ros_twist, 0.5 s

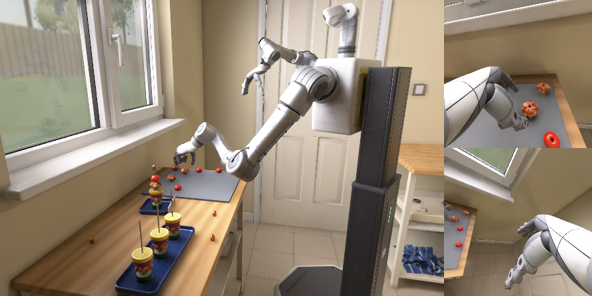R 560 -60 429, 0 0 -100, 100 0 0, 104, tips 9 -10 133, 25 112 135, 7 113 135, -11 113 131. L 720 299 85, 33 -26 -91, -60 -80 1, 43, tips 12 -10 134, 17 -92 135, 7 -47 80, -11 -44 71. Base. Camera -396 1192 536, 67 -70 -26, -73 -69 -1

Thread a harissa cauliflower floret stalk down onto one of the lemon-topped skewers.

right_twist: {linear: {x: -0.001, y: 0.001, z: 0.000}, angular: {x: 0.00, y: 0.00, z: 0.00}}
right_gripper: {position: 0.104}
right_thumb: {thumb_x: 0.000, thumb_y: 0.000, thumb_z: 0.000}
right_index: {index_x: 0.000, index_y: 0.000, index_z: 0.000}
right_middle: {middle_x: 0.000, middle_y: 0.000, middle_z: 0.000}
right_ring: {ring_x: 0.000, ring_y: 0.000, ring_z: 0.000}
left_twist: {linear: {x: 0.001, y: 0.000, z: -0.001}, angular: {x: 0.01, y: -0.01, z: 0.00}}
left_gripper: {position: 0.043}
left_thumb: {thumb_x: 0.000, thumb_y: 0.000, thumb_z: 0.000}
left_index: {index_x: 0.000, index_y: 0.000, index_z: 0.000}
left_middle: {middle_x: 0.000, middle_y: 0.000, middle_z: 0.000}
left_ring: {ring_x: 0.000, ring_y: 0.000, ring_z: 0.000}
cmd_vel: {linear: {x: 0.000, y: 0.000}, angular: {z: 0.000}}
